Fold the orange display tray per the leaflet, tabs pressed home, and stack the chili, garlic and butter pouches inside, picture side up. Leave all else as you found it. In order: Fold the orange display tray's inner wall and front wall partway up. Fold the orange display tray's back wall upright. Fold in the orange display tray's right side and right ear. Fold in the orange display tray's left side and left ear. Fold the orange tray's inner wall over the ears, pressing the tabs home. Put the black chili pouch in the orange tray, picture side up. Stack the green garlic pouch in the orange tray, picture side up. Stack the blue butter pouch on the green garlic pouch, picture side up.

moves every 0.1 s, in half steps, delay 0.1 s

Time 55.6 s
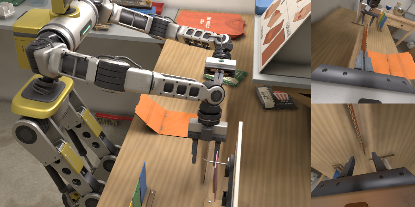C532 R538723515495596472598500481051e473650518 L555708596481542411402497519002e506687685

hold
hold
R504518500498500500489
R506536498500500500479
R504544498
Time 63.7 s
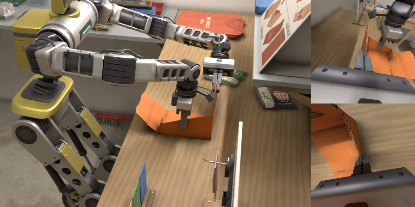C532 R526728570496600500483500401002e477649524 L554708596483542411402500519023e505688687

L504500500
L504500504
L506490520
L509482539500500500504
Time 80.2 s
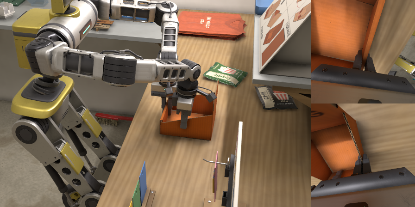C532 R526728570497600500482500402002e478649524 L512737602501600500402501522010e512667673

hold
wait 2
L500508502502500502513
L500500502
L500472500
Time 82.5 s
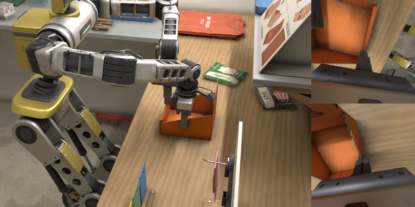C532 R526728570497600500482500402002e478649524 L513725602500600500402500521000e512661674

L498536500
hold
hold
L504504506500498502500
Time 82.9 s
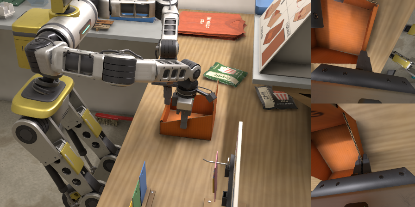C532 R526728570497600500482500402002e478649524 L513725602501600500402501521000e512661674

L511476517
L523468540
L527476558
L529500564
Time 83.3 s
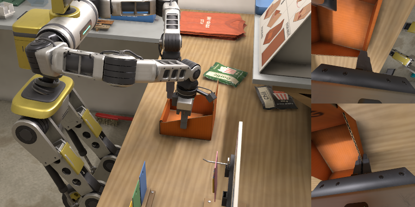C532 R526728570497600501482500402002e478649524 L517720610500600500402500521000e512659682

L524522554e494504549
Re500496502 L515550533e496516524
L507566510
L502550494
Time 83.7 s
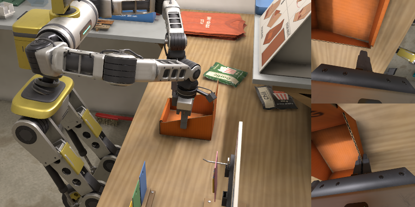C532 R526728570497600500482500402002e478648524 L520729618500600500402500521000e511662688

L499522484
L498504480
L497500484
L497500488
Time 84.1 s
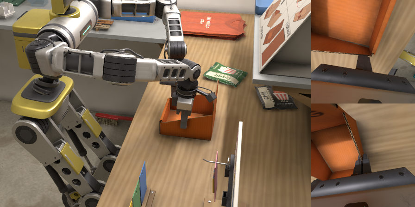C532 R526728570497600501482500402002e478648524 L520732614500600500402500521000e511664685

L500500496
L502498504
L503496510
L503496510
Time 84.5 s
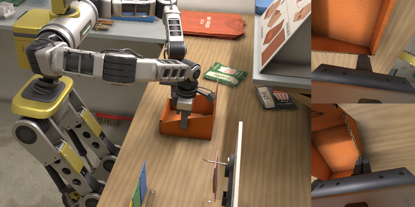C532 R526728570497600500482500402002e478648524 L520731615500600500402500521000e511664686

hold
L500500500
hold
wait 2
R498504500 L500480500
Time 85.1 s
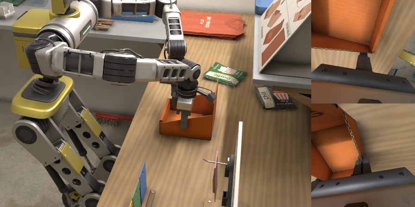C532 R526728570497600500482500402002e478648524 L520731616500600500402500521000e511664686

R498500500500500500532 L502456504500500500540
R498498500 L506436528
R498494500500500500536 L510430549
R500468502 L507454540
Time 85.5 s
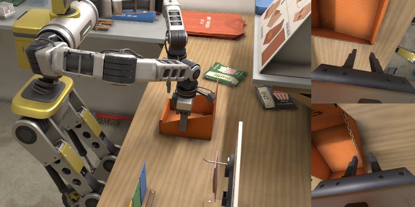C532 R526728570497600500482500402044e477648524 L521719621500600500402500521040e510658693

R500442502
R500418500
R500412498
R500440500
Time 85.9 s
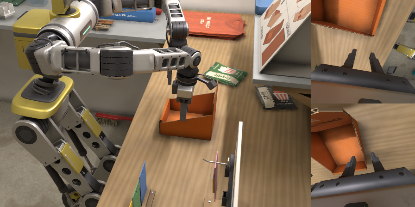C532 R526712570497600500482500402044e475641523 L521717623500600500402500521040e509657694

hold
R500500500
L500500500
hold
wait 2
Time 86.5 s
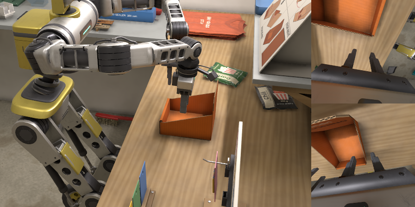C532 R526709570497600500482500402044e474639523 L521717623500600500402500521040e509657694

L500498502
hold
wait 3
Re498500500 Le500500500
R500498500e496504500 Le500504500
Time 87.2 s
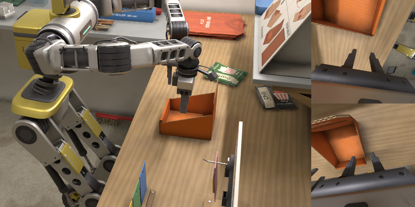C532 R526709570497600500482500402044e474639523 L521717623500600500402500521040e509657694

Re496510500 L500498500e500510500
Re494514500 Le500514500
Re494518500 L500498500e498516500
Re494522500 Le498518500
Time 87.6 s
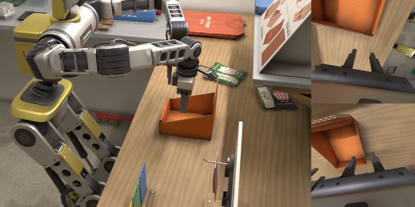C532 R526709570497600500482500402044e473643523 L521717623500600500402500521040e509659694

Re494522500 Le498520500
Re494522502 Le498520498
Re494522502 Le498522498
Re494522502 Le498522498
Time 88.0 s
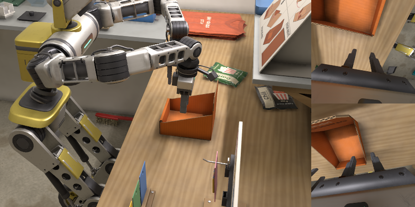C532 R526709570497600501482500402044e472648524 L521716623500600500402500521040e509664694

Re494520502 Le498518498
R500502500e496518502 L500502500e498516498
R500502500e496514502 Le498512498
Re498510502
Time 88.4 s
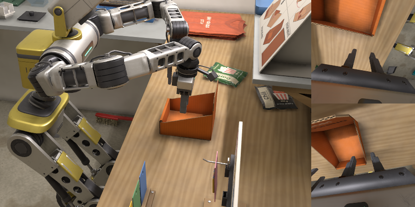C532 R526709570497600501482500402044e471651524 L521717623500600500402500521040e508667694

hold
hold
hold
hold
R494502478500492500504 L502498506494490496500
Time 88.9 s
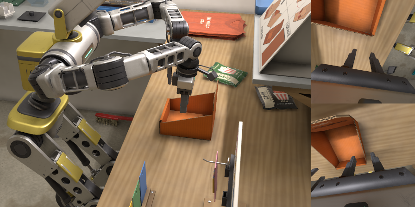C532 R526709570497600501482500402044e471652524 L521716623500600500402500521040e508668694

R486502453500484498513 L505494514487476491503
R476500428500474498500 L510488523479462486500
R467498410500468500503 L516486529473452482503
R453494411502464500500 L528486528470448480500
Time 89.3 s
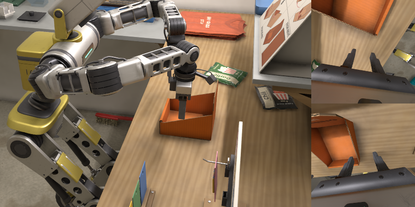C532 R522709558497600500497500400060e463654514 L523715627509599489400509499046e504669706

R440492420502460498500 L542490525470448480500
R429488433500458498500 L558496518470448480500
R423486444500458498500 L567500513470448480500
R418484448500458498500 L579504510470448480500
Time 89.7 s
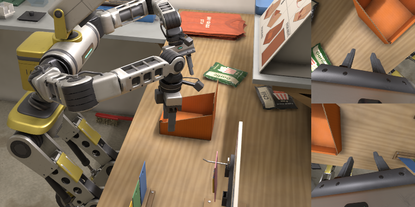C532 R508707542499600500527501404060e446658501 L533713631531592475411519457046e499672716

R414484451500458500500e413520461 L591506507470448480500
R429486461500466500500 L597510506470448480500
R448490472500476500500 L599510504470448478500
R473494486498486500500 L601510504470448478500e513524485
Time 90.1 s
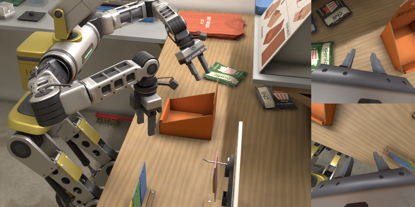C532 R492704532501600501552500415060e430663494 L553714633555579472438516423046e499677716

L601510506470448480500e518522475
R500500500500500502500 L601514506473452482500e522526468
Re502502500 L601516504477460484500e525526458
L604520500485476489500e526524450
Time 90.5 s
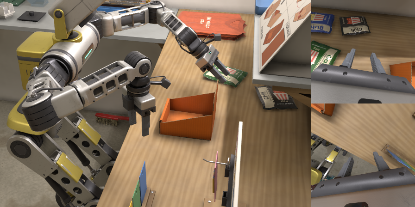C532 R489703531500600500556500417060e429664494 L575717634574565480472503404046e504683709

L610524497e528518442
L612528495e529512432
L608528494
L586524493502500500500
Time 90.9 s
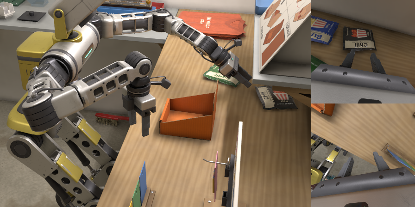C532 R489703531500600500556500417060e429664494 L599722634577562483479500402046e509686695

L562518495
L532508498
L510502497
hold
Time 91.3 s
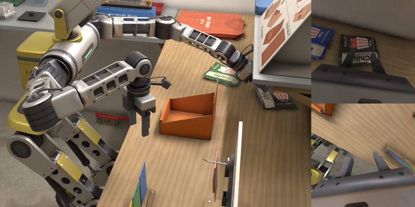C532 R489703531500600500556500417060e429664494 L610725633577562484479500402046e511687687

hold
hold
hold
L522516500
L542532501
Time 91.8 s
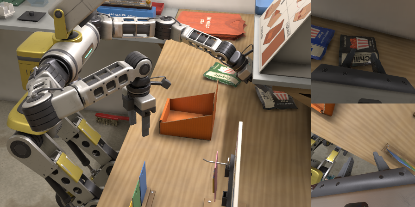C532 R489703531500600500556500417060e429664494 L611725633577562483479500402046e511688684

L540546501
L526546502
L496532498500500504500
L463514495503500512500
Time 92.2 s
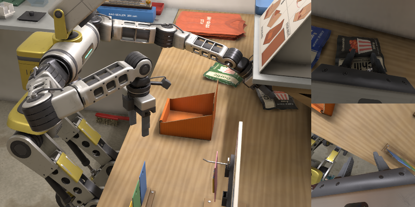C532 R489703531500600500556500417060e429663494 L618734633577562483479500402046e512692676

L429512491506500522500
L407510491506500526500
L397510490506500530500
L397510488506500532500
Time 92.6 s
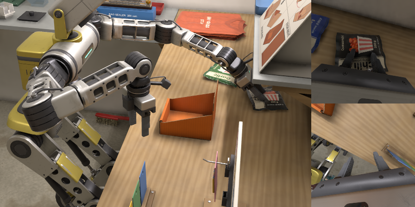C532 R489703531500600500556500417060e429664494 L602734631567572485478500402046e511689688

L397508488506500532500
L399508490506500530500e494482527
L415508493506500524500
L439504495505500518500
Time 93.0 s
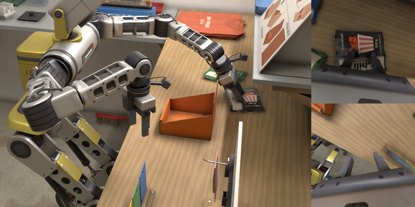C532 R489703531500600500556500417060e429664494 L581734628552585488478500402046e510685693

L466490497503498512500
L484472499501498508520
L488464499501490514500
L482464499502482524540
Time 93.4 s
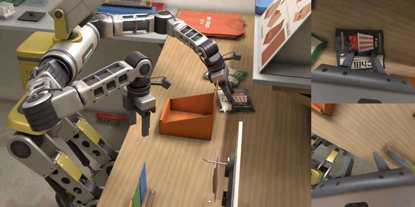C532 R489703531500600500556500417060e429664494 L575731628545589491480500402065e510682692

L476474498502476530528
L472482498503472534517
L476488500502474530500
L482492499502482522500
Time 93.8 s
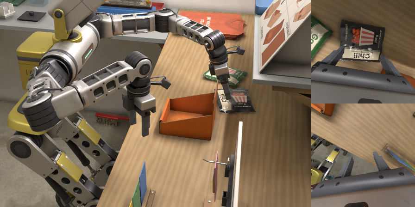C532 R489703531500600500556500417060e429664494 L570725627525597499499499400109e512679684

L490498499501492512500
hold
hold
L510508501
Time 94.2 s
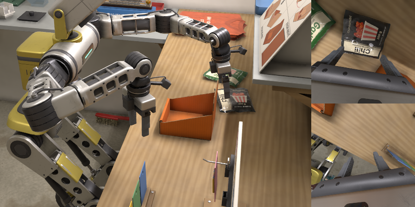C532 R489703531500600500556500417060e429664494 L568725627517599500505500400109e512678682

L520518502
L530528504
L539534505500502500500
L537540505502504500500
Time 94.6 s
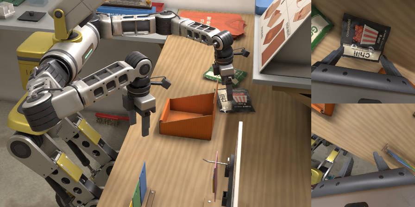C532 R489703531500600500556500417060e429664494 L573729628517599500504500400109e512681677

L528542504
L516538503
L506528502500500498497
L500520502500500498490
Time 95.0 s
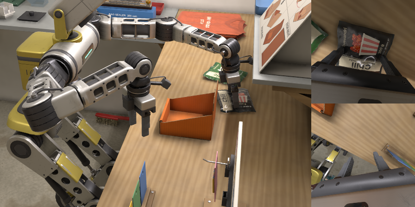C532 R489703531500600500556500417060e429664494 L578737628517599501502500400108e512684674

L500514502500500500505
L500510502500500502509
L500510502502500502490
L498510500502500500490
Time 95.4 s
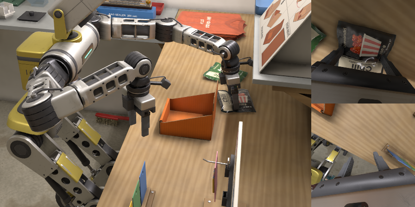C532 R489703531500600500556500417060e429664494 L578738628518598499502499400094e512684674

L498508502502500500490
L498508502502500502490
L500508502502500502490
L500508502500498500490
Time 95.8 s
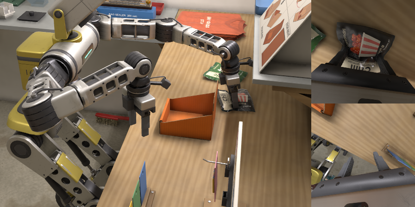C532 R489703531500600500556500417060e429664494 L578738628518598500502500400090e512684674

L498508500500498500490
L498508502502500502490
L498508500502500502490
L498508500500500502490
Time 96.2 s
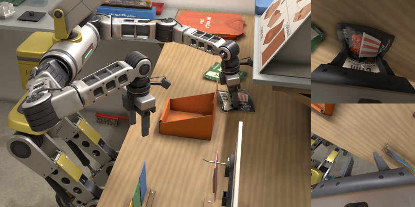C532 R489703531500600500556500417060e429664494 L578738628518598500502500400070e512684674

L498508502500500500490
L500508502502500500490
L500508502502500502490
L498508502500500502490
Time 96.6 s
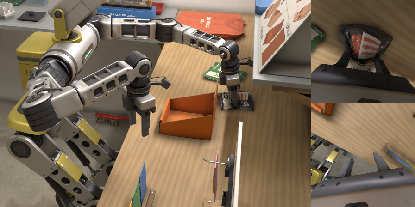C532 R489703531500600500556500417060e429664494 L578738628518598500502500400054e512684674

L498508502500500500490
L498508502502500500490
L500508502502500502490
L500508502502500502490
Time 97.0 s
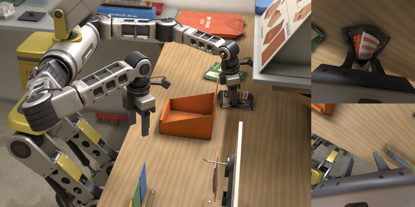C532 R489703531500600500556500417060e429664494 L578738628518598500502500400036e512684674

L498508502500498500490
L498508502500498500490
L498508502502500502490
L498508502502500502490
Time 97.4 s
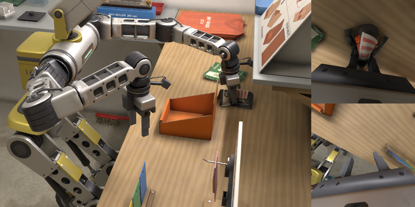C532 R489703531500600500556500417060e429664494 L578738628518598500503499400019e512684674

hold
hold
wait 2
L500502500500500500500
hold
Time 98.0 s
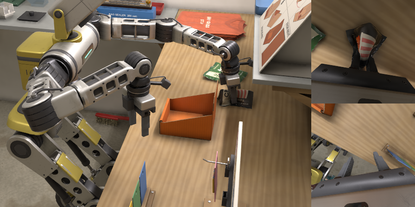C532 R489703531500600500556500417060e429664494 L578738628518598500503499400017e512684674

hold
L500504502500500500503
hold
L500504500502500502497
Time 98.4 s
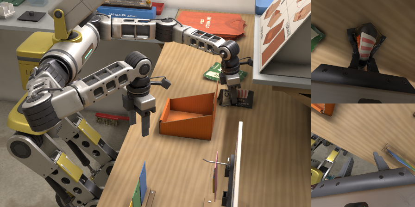C532 R489703531500600500556500417060e429664494 L578738628518598499503499400021e512684674

L498504502
L498500504502500502497
L498492506502500502497
L496470504502500502497
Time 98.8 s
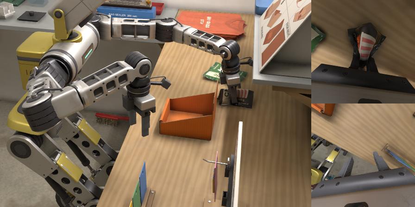C532 R489703531500600500556500417060e429664494 L578737628517599500502500400018e512684674

L486448505500502500497
L459434511500510500497
L433430517500516500497
L415434521500520500497
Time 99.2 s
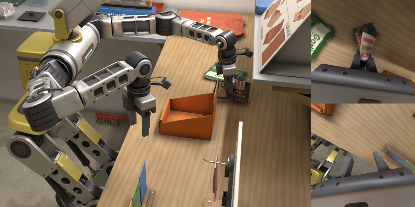C532 R489703531500600500556500417060e429664494 L570724631517599500496500400016e512678684

L407440521500524500497
L407442515500526502497
L416448507500528502500
L434460497500538502497
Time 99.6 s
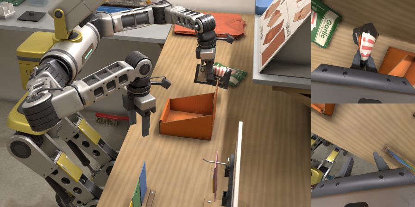C532 R489703531500600500556500417060e429664494 L551712634517598497477501403015e508674698

L449470490500550502500
L461476485498556500500
L464478481498556500500
L466480477500556502500
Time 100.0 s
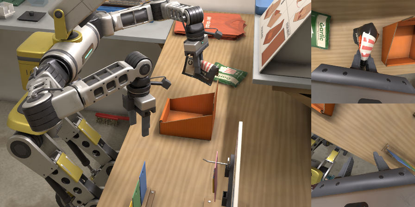C532 R489703531500600500556500417060e429664494 L541707631514598490441500419015e506673701

L468482472500556502497
L472484470500556500500
L473486466500556500500
L477488458498556500500
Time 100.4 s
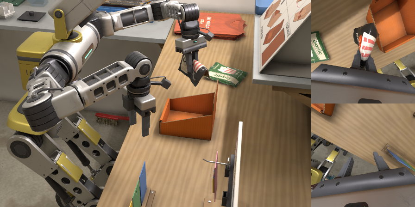C532 R489703531500600500556500417060e429664494 L535704625508599486413500451015e508672698

L478490444498554500500
L480492423500552500500
L482494403500552500500
L487498391500552500500
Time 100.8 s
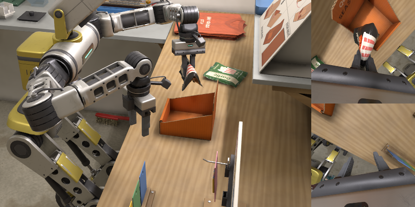C532 R489703531500600500556500417060e429664494 L530702609501599483401500490015e511671684

L494500394498548500500
L495500414498538500500
L497500442500526500500
L498500474500514498500
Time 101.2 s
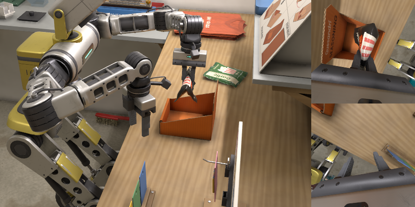C532 R489703531500600500556500417060e429664494 L529702590496599484402499519015e511670665

L500500494
hold
hold
hold
hold
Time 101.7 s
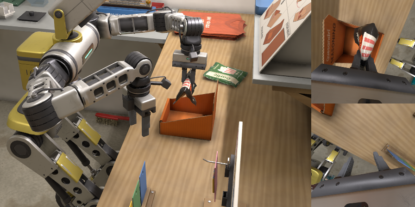C532 R489703531500600500556500417060e429664494 L529702589496599484402500521015e511670664

hold
hold
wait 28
L508532499500500500497
L516566501
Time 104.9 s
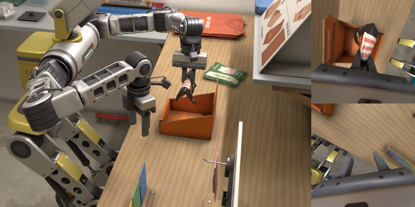C532 R489703531500600500556500417060e429664494 L529705589496599484402500521014e511672664

L520582500
L516578501
L508578501
L502576500500500500514
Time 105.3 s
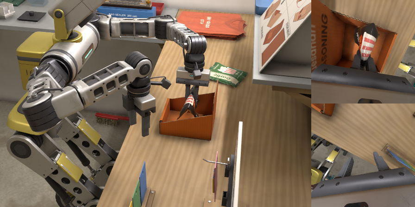C532 R489703531500600500556500417060e429664494 L533723589496599484402500521014e512681666

L500552500
L500526500500500500508
L500512500
L500508500500500500511
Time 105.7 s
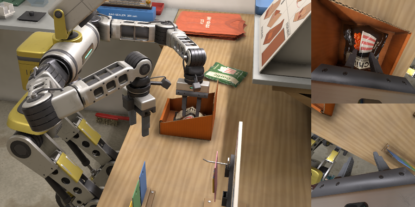C532 R489703531500600500556500417060e429664494 L533731589496599484402500521036e512685666

L500504500
L500504500
hold
hold
